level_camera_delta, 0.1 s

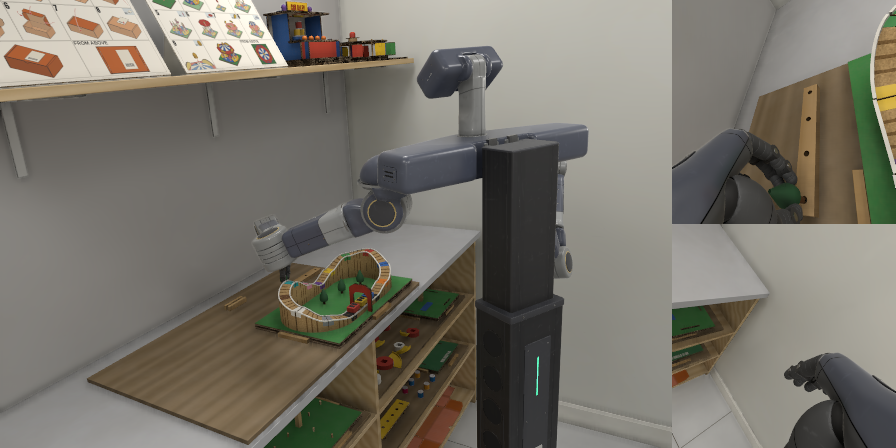R 633 552 1724, 1 100 0, 10 0 99, 96, tips 15 -12 123, 21 106 124, 4 106 125, -13 107 122, -28 104 102. L -223 659 1659, 0 100 0, -3 0 -100, 18, tips 15 -29 124, 24 -61 125, 7 -64 125, -10 -40 58, -21 -40 53. Base. Camera 725, -2 28 96, 100 8 0

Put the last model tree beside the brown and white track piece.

R500500500 L500491500500500500485t500491498i499503499m499506498r500499499l500499499 B500500500
